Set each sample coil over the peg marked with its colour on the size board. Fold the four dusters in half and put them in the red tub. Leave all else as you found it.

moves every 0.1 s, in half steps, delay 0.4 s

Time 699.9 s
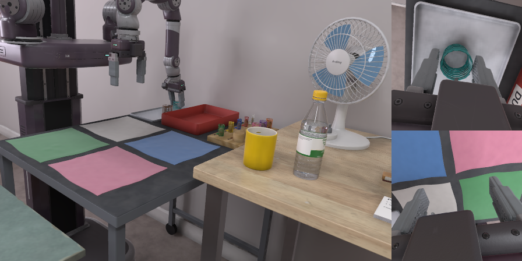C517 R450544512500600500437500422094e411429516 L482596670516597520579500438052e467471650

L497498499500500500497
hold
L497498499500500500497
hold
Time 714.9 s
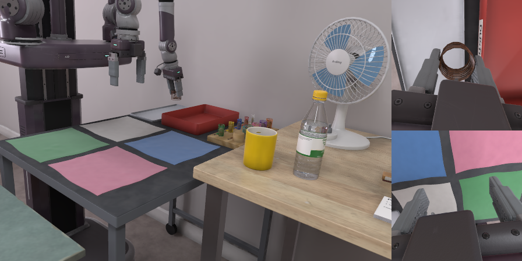C517 R450544512500600500437500422094e412428516 L483576641520596517561501421049e458453623

L583498433499528498500e547508465
Re498502501 L580498428499528498500e550508461
Re498500501 L576496424500528500500e559502461
Re498504501 L570498417500526500500e561502456
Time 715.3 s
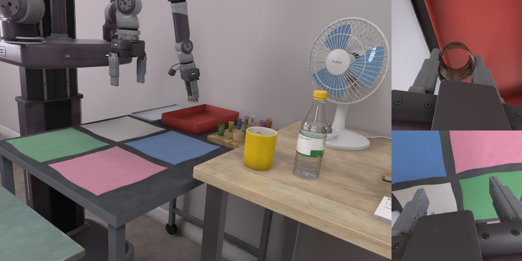C517 R450544512500600500437500422094e413428516 L503576633523597511542500409049e468454617

Re496502502 L564498414499526498500e557502453
L560498409499526498500e543506447
L553498406499526498500e526514444
L548498404501524497500e519516444
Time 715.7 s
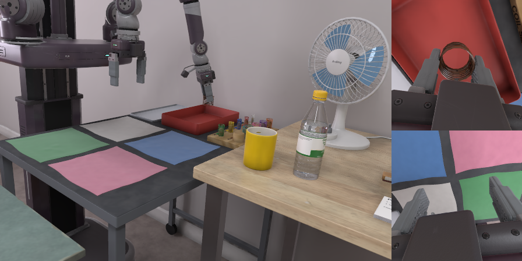C517 R450544512500600500437500422094e412428516 L520576618525597506522500402049e479455610

L543496400499524498500
L539496400500524500500
L534498398500524500500
L529498398499524498500
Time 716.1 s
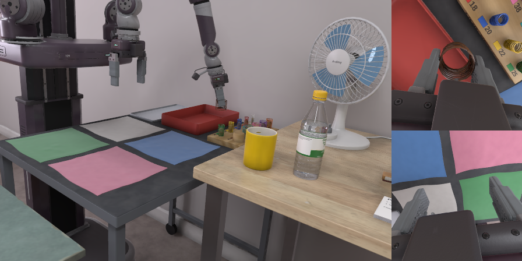C517 R450545512500600500437500422094e412429516 L533576600526597501503500400049e488456600

L523498399499522498500
L517498400499522498500
L513500402497522499500
L509504408497520499500
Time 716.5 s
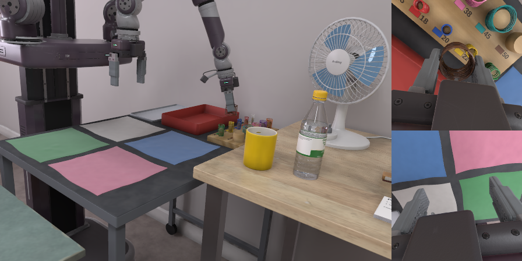C517 R450544512500600500437500422094e412428517 L542576579525597497486501401049e491459587

L503512427499516498500
L500518446500510500500
L496524470498506501500
L497522490
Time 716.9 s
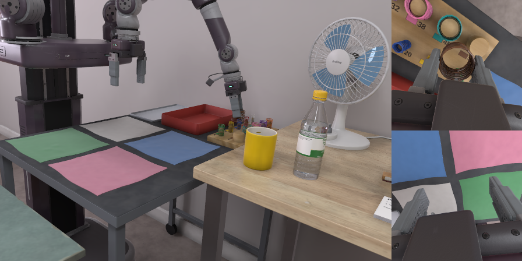C517 R450544512500600500437500422094e412428517 L546576558525597493470500405049e491463576

L497512499
hold
hold
hold
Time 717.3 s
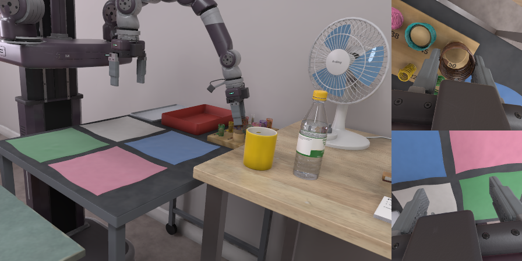C517 R450544512500600500437500422094e412428517 L546581549524597491464500407049e492469570

hold
L498500501
L498502501
L497502499
L497506499
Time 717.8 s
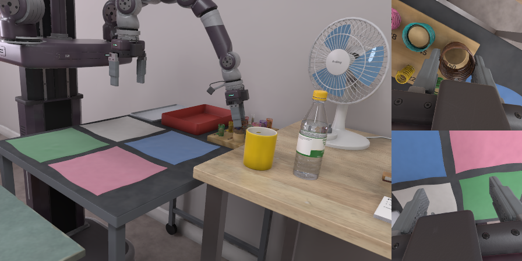C517 R450544512500600500437500422094e412428517 L546582549524597490463500407049e492471569

L497510499
L497510499
L497510499
L498510501
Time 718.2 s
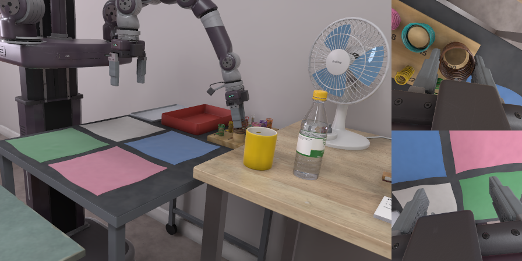C517 R450544512500600500437500422094e412428517 L546583549524597490463500407049e492471569

L498510501
L497510499
L497512499
L497514499
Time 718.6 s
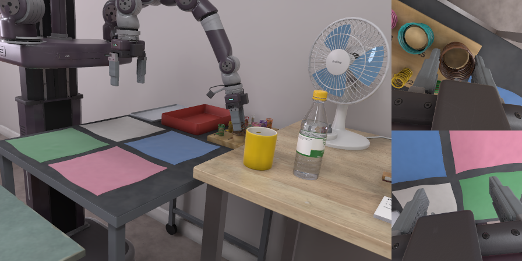C517 R450544512500600500437500422094e412428517 L546586549524597490463500407049e493474569

L497514499
L497510499
L498506501
hold
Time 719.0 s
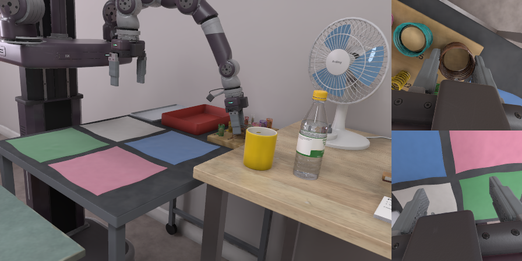C517 R450544512500600500437500422094e412428517 L546589549524597490463500407049e494476569

L497498499
hold
hold
L498498501500500500507
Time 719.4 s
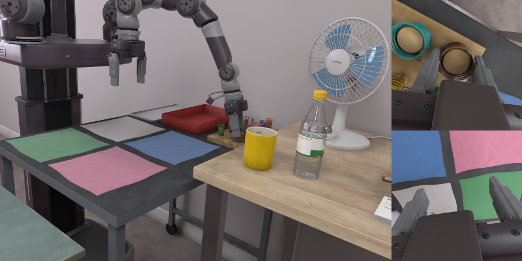C517 R450544512500600500437500422094e412428517 L546592549524597490463500407049e494479569

hold
L497496499
L497488499
L497480499
L496470500
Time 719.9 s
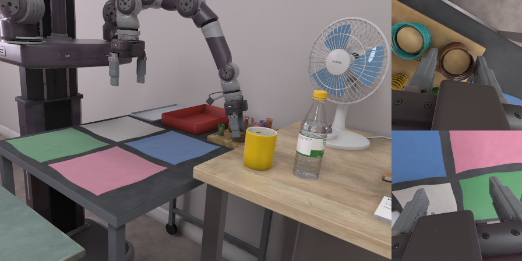C517 R450544512500600500437500422094e412428517 L546592549524597490463500407056e494479569

L496460500
L498442501
L498434501
L497454499
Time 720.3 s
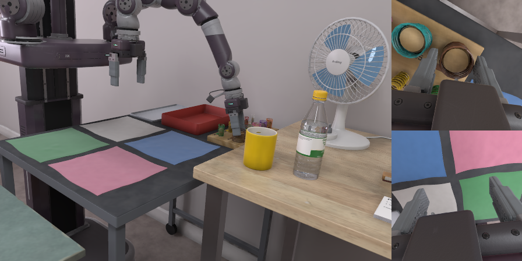C517 R450544512500600500437500422094e412428517 L546589549524597490463500407056e494477569

hold
hold
L498498501
R497500499 L496496500
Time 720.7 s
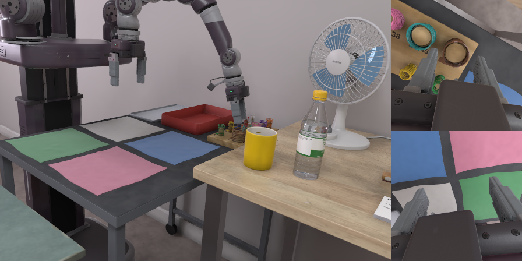C517 R450544512500600500437500422094e412428517 L546577549524596490463500407056e491468570

R493502495500496500500 L487498496500496500500
R490506489500490500496 L477498489500492500500
R488512481500484500500 L467498483501486502500
R486516476500478500496 L455500478502482504497
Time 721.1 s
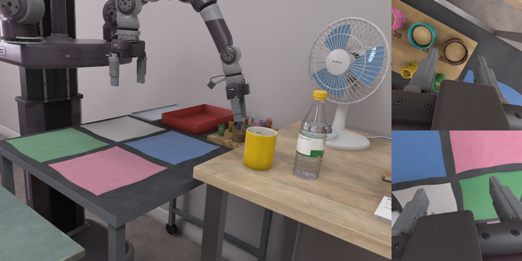C517 R450545512500600500437500422094e412428517 L546577549524597490463500407056e491466570

R482520469500472500500 L443502471502478504500
R480524465500468500496 L435502468501476506500
R479526463499468498500 L431500465501474506500
R478524464499468498496 L431500465501472506500
